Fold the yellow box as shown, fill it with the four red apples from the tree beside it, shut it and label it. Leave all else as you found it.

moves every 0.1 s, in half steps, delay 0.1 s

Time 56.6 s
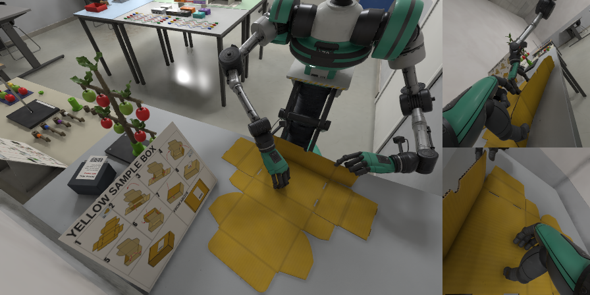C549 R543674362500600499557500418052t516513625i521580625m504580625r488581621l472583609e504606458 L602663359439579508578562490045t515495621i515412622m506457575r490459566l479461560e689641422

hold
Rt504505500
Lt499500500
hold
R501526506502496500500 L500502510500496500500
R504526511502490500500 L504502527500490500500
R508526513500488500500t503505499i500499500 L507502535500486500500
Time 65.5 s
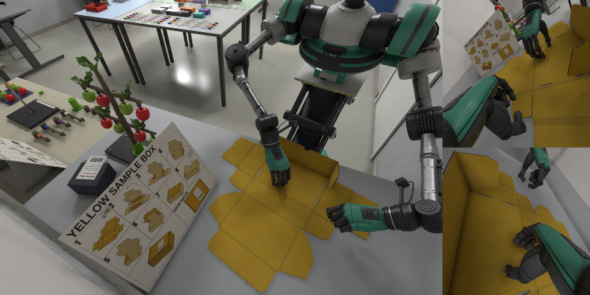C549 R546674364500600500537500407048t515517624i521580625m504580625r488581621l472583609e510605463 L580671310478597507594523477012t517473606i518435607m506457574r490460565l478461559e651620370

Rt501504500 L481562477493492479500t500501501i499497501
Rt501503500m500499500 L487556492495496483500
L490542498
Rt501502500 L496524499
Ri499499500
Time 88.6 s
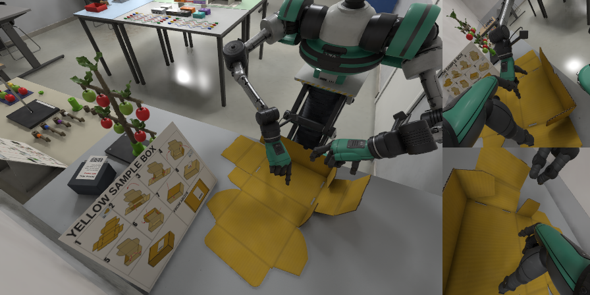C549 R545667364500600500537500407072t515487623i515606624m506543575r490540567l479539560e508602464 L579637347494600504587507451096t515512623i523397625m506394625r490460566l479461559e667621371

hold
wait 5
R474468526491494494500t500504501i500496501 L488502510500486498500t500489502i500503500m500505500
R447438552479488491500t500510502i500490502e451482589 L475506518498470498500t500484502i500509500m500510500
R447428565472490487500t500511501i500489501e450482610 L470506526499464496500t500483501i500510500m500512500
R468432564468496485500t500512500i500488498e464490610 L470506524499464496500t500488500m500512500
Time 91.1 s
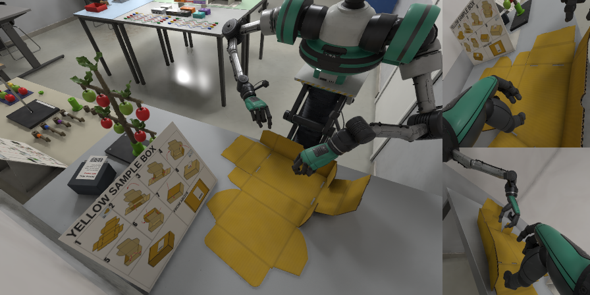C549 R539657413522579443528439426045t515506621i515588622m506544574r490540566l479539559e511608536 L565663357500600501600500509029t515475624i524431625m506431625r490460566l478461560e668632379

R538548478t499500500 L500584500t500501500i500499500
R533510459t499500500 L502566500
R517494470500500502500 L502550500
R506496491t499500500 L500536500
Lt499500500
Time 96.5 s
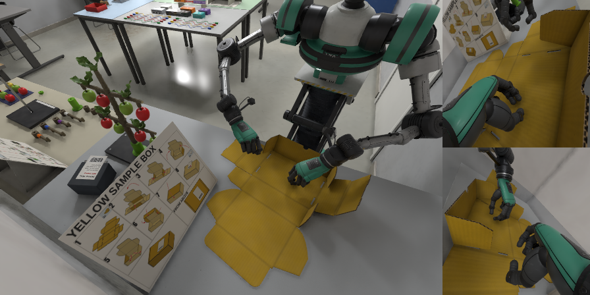C549 R517663381517595473549468419016t517525606i517568608m506544574r490540566l478539560e503613491 L564676357497600499600503509015t516465621i523435623m506434624r490459564l479461558e669635383

R418536457513510508500t500502499i500498499
R427546462513514508500t500501500i500502500
R456560471517512511500
R483564477518508511500
R499554484513504508500
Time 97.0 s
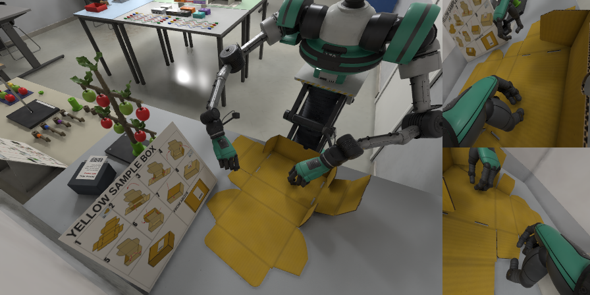C549 R500675372508598485542483411014t517527606i518567607m506544574r490540566l478539560e507613475 L564676357498600500600503509015t516465621i523435623m506434624r490459564l479461558e669635383

R503540492505502505500
R503524496
Rt500499502
R502520498502500500500t500498502
Ri499500501
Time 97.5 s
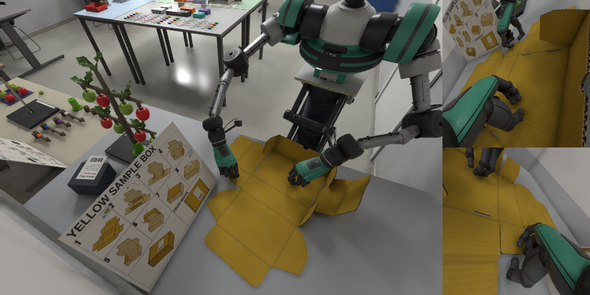C549 R500679371505599488541487410013t517528605i518568607m506544574r490540566l478539560e509614473 L564676358497600499600503509016t516465621i523434624m506434624r490459564l479461558e669635383

Rt500498503
R505518497i499500502
R514516488
R524514477t501498504
R521512481
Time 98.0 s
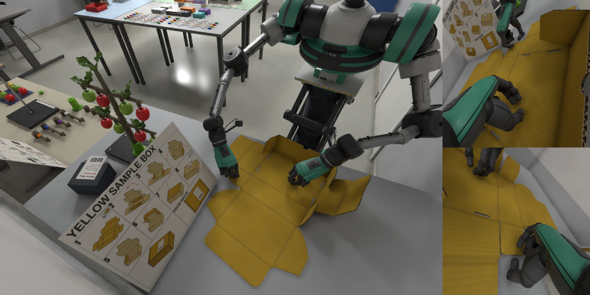C549 R500679370504599489541488409013t516527606i517566607m506544574r490540566l478539560e509614472 L564676358497600499600503509016t516465621i523434624m506434624r490459564l479461558e669635383

R514512490502498498500t502498503
R511508492508498501500
R512498490513498506500t503500501i500500499
R514486488521500509500t504501500e498468471
R514474486528500513500t504503498e502458460
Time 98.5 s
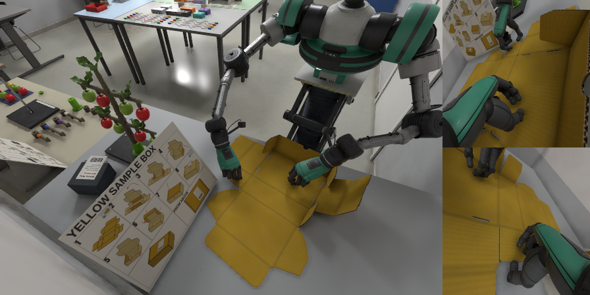C549 R502678368501600496542496409018t515522610i517567608m506544574r490540566l478539560e509610467 L564676357498600500600502509016t516465621i523435624m506434624r490459564l479461558e669635383

R517468484530500513500t505505497e512458449
R521472481532500513500t505506497
R525472480532500515500t505507496
R530478478532500515500t505508496
R530482476530500513500t505509496
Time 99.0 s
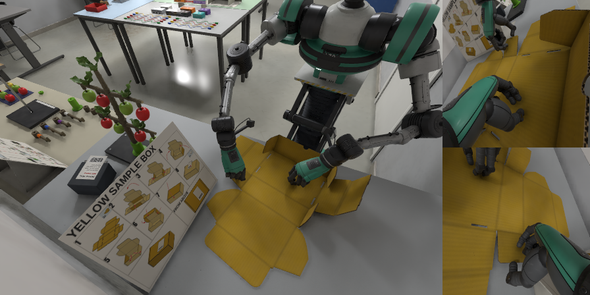C549 R504671367490597522541524412019t516522608i517567608m506544574r490540566l478539560e513602456 L564676357498600499600502509016t516466621i523435624m506434624r490459564l479461558e669635383

R530488474528500513500t505509496
R525496482517500509500t505510496
R514504490504500503500
R495508503489500494500t504510497
R482506513476500486500
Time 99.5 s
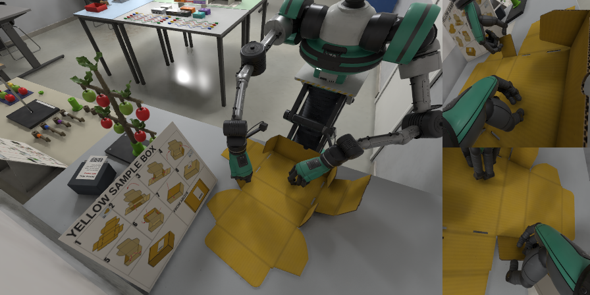C549 R508666365482591538538542418016t518525605i517567608m506544574r490540566l478539560e521597446 L564676357498600499600502509016t516465621i523435624m506434624r490459564l479461558e669635383

R475506520470500483500t503508499
R473508520468500485500t501504500
R473516520468500485500t498496502
R473526520470500485500t497494503e467528568
R477530517470500483500t497494502e478530559
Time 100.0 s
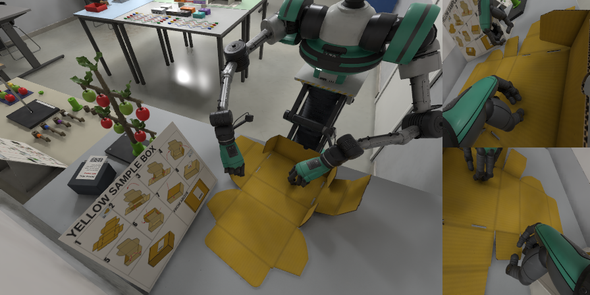C549 R503667369493599514542515410008t520532604i517567608m506544574r490540566l478539560e509602463 L564676357498600500600502509016t516465621i523435624m506434624r490459564l479461558e669635383

R482528511468500483500
R487522506468500485500
R493522505470500485500
R500534498474500486500
R507548491480500489500
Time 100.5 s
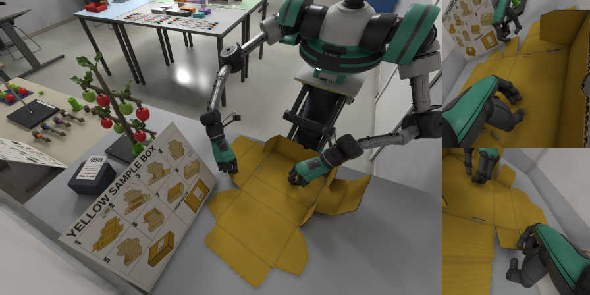C549 R499673371507599484542483411014t517527606i517567608m506544574r490540566l478539560e506612476 L564676357498600500600502509016t516465621i523435624m506434624r490459564l479461558e669635383

R519536483485500494500
R530512474490500496500
R535502473493500495500
R533488471493500495500
R529470472500500500500
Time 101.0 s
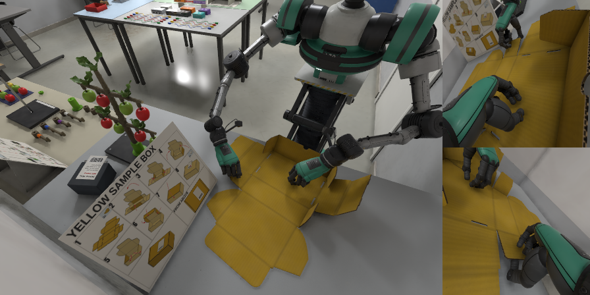C549 R504677367513595471540469414014t516526606i517567608m506544574r490540566l478539560e510619476 L564676357498600499600502509016t516465621i523435624m506434624r490459564l479461558e669635383

R529456472512500504500e487462482
R534456467519500507500e489450466
R540464462521500509500e499454453
R547476457513500506500e509470457
R552488454502500500500
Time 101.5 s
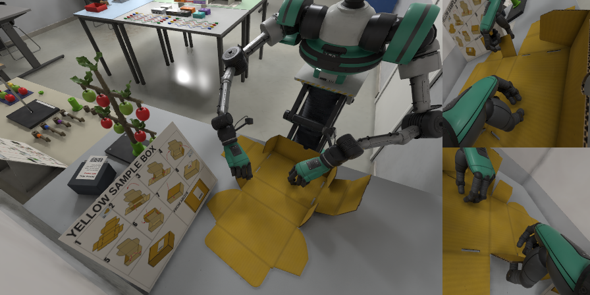C549 R514667359508598482541480411017t516524608i517567608m506544574r490540565l478539560e509609468 L564676357498600499600502509016t516465621i523435624m506434624r490459564l479461558e669635383

R551506458489500494500t501503498
R549520457478500488500t503505497
R547538459472500483500t504508495m500497497
R538544466474502486500m500499500
R521530481483502491500
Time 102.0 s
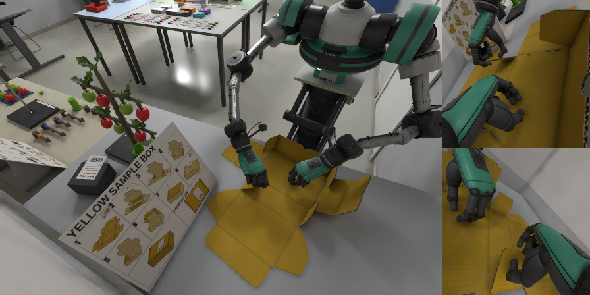C549 R526669349514594470540467415014t517526606i517568608m506544574r490540566l478539560e514616464 L564676357498600500600502509016t516465621i523435624m506434624r490459564l479461558e669635383

R507512493t501501499
hold
Rt500500501
Rt500499501
Rt500498502
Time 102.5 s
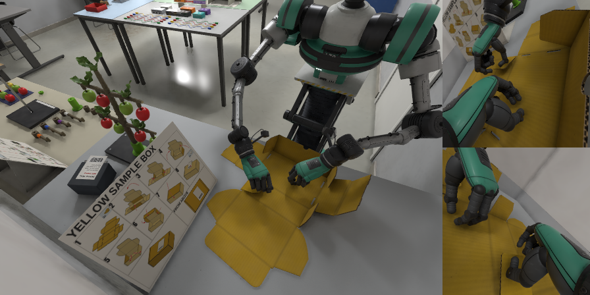C549 R529672347517591463538459417011t518529604i517568608m506544574r490540566l478539560e518621464 L564676357498600500600502509016t516465621i523435624m506434624r490459564l479461558e669635383

R498506498t499498502
R498506498500500500500t499498502
Rt499498501
hold
Rt499498500
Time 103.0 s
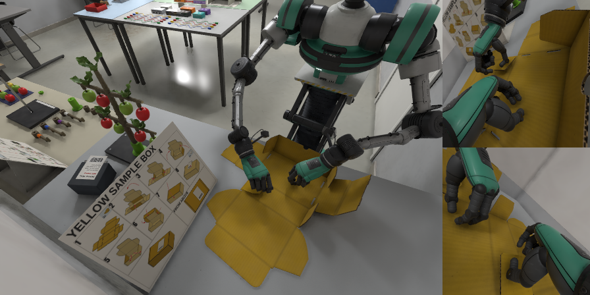C549 R529672347517591462538458417014t517527606i517568608m506544574r490540566l478539560e518621464 L564676357498600500600502509016t516465621i523435624m506434624r490459564l479461558e669635383

hold
R490490500506498503500 Lt499511503i501495502m501495502r500500501
R476466510517494509500 Lt498516503i501490502m501490502l500500501
R460450522524494512500 Lt498522503i501484502m501485502r500500502
R448444532526496512500t501500500e459434506 Lt498524503i500483502m500483502l500500501
R450448533523492510500t501501500e469444505 L506516501t498527503i500480502m500484502
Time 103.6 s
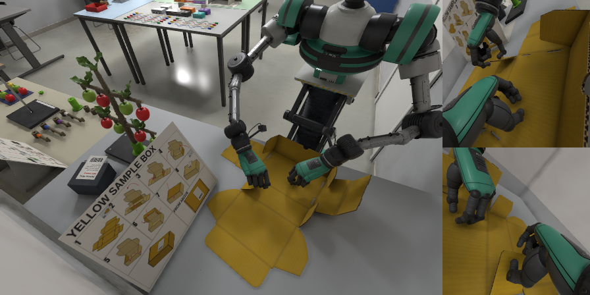C549 R524666350513595472543469415015t517525606i517568608m506544574r490540566l478539560e513614464 L564676357498600500600502509019t517466621i523434624m506431624r491460565l479461559e669635383

R459454526513480506500e486464498 L504490503501502494500t498529502i500481501m500486501
R471460520508470503500 L493478507501512496500t499526500i501484500m500489500
R475458520506468501500 L476476510500526500500t500510500i501495500m500495500
R483466518504474501500 L470488513500534500500t500496500i500503500m500503500
R492484511 L467494515500536500500t500491501i500507500m500505500
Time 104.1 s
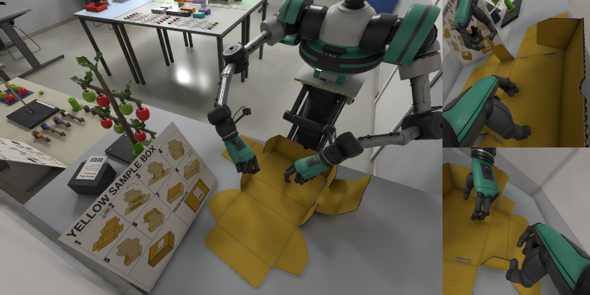C549 R514653358511598486560482422014t517526606i517568608m506544574r490540566l478539560e509604463 L563673359500600500600500500073t515499624i524410625m506411625r491460566l479461559e666634381

R498496502500496500500 L474498512500528500500m500505500
hold
hold
Lt500499500
hold
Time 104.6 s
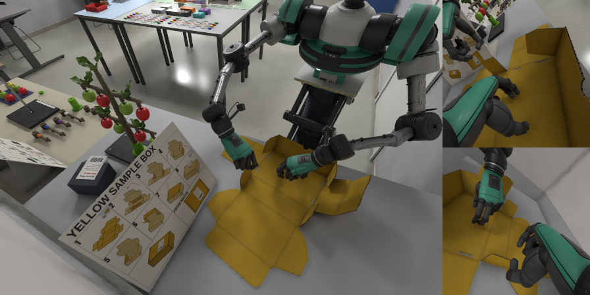C549 R513651359512598487564482426014t517526606i517568608m506544574r490540566l478539560e509603462 L557672361500600500598500481058t515490625i524417625m506417625r491460566l479461559e660633379

L500500500
hold
R502500502
R503498505
hold
hold
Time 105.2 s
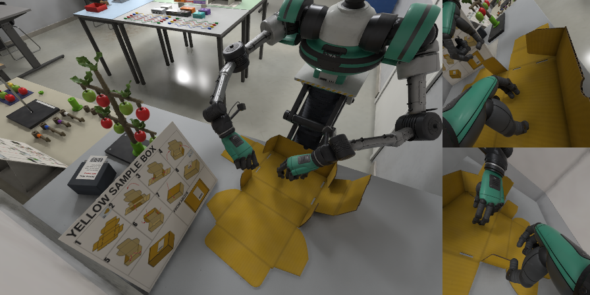C549 R513651360511598487564482426014t517526606i517568608m506544574r490540566l478539560e509603463 L558672361500600500598500481057t515489625i524417625m506417625r491460566l479461559e660633379

hold
Rt500500501i500501502
Rt500495508i498507510
R500500500t501482516i497521516
Rt501471516i498528514
Rt499469509i500528506
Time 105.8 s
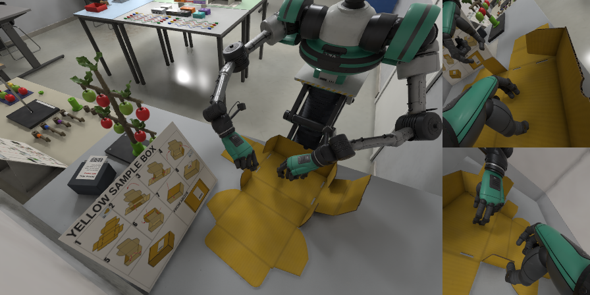C549 R513651360511598487564482426032t518516619i514582622m506544574r490540566l478539560e509603463 L558672361500600500598500481057t515489625i524417625m506417625r491460566l479461559e660633379

Rt498478501
Rt497489499i501508499
hold
hold
R500504498494492509500t500509501i500496501 L500514502
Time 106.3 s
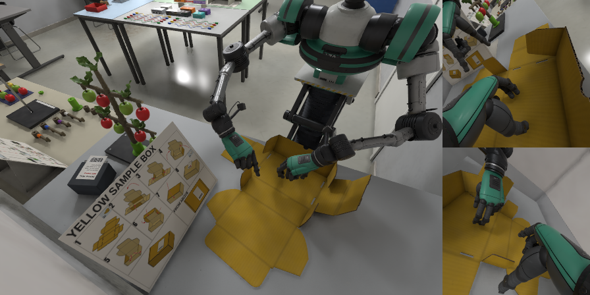C549 R513651360511598487564482426071t515488623i515604624m506544574r490540566l478539560e509603463 L558672361500600500598500481057t515489625i524417625m506417625r491460566l479461559e660633379

R501510496487484518500t500514501i500491501 L500528502
R501512496482480522500t500514501i500488500 L500534502
R499514496483482520500i500493499 L500530500
R497532495487486516500 L502530500
R497550495492490511500t500502498i500494499 Lt500498500
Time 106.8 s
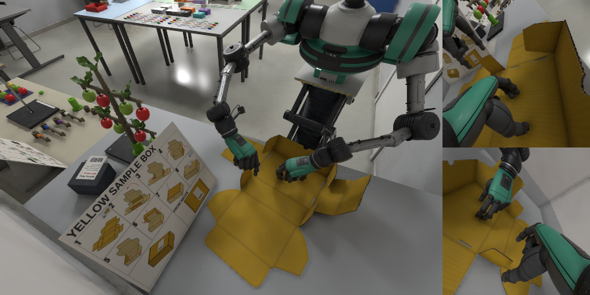C549 R513655359498597474577485438048t515504625i515590625m506544574r490540566l478539560e509605464 L557676361500600499598500481058t515491624i524417625m506418625r491460566l479461559e659634380

R499554496497494506500t500508500i500489500 Lt500497500m500498501
R499548496t500512500i500487500
R499530496t500511500i500488500 Lt500496500m500497501
Rt500510500i500488500 Lt500495500i500499501
Rt500509500i500495500
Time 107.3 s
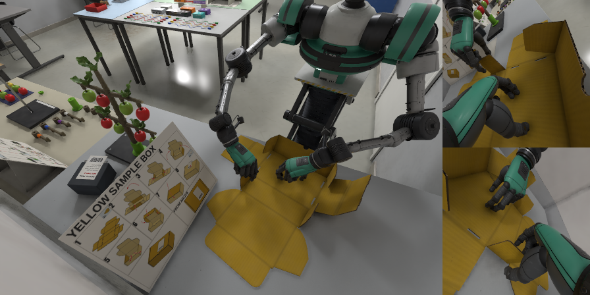C549 R512664358496596472579486441027t515516625i515573625m506544574r490540566l478539560e512609463 L557676361499600500598501481058t515492624i524417625m506419625r491460566l479461559e659634380

Rt500509500i500495500 Lt500495500m500496501
Rt501508499i501490498m500500499r500500499l500500499 L504530501t500494500
Rt502522494i503474492m500500497r500500497l501500497 Lt500494501
R497502495t503532488i505466486
R495502495t499496501i499509502m500500501r500500501l500500501 Lt500494501
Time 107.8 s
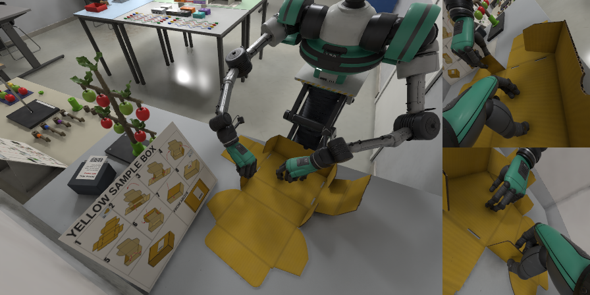C549 R512664358496596473579487440000t517537621i518551620m506544572r490540563l479539557e512609463 L557676361499600500598501481058t515491624i524417626m506417625r491460566l479461559e659634380

Rt498486504i497520506l500500502 Lt500494500m500497501
R497502495t498484504i497523506 Lt500493500
Rt499492501i498509501 Lt500495500i500501500m500501500
Rt500499500i500500499 Lt500492500i500504500m500503500r500500498l500500499
Rt500511499i500492499 Lt500490499i499505499m500505499r500500497l501500497
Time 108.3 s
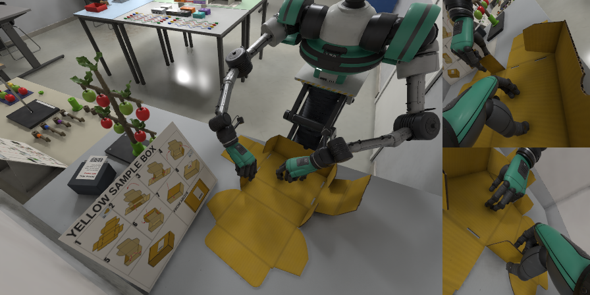C549 R512664358496596473579486440019t515523625i515571625m507544574r490540566l479539559e512609462 L557676361499600500598501481058t515491624i524417626m506417625r491459566l479461559e659634380

R499502496t500508500i500495500 Lt500490500
Ri500496500 Lt500490500i500504500m500503500r499500497
Rt500504500i500495500 Lt500492500i500503500m500499500r499500497l500500497
Rt500504500 Lt500493500i500502501
Rt500504500i500495500 Lt500494500m500497500r500499498l500499499
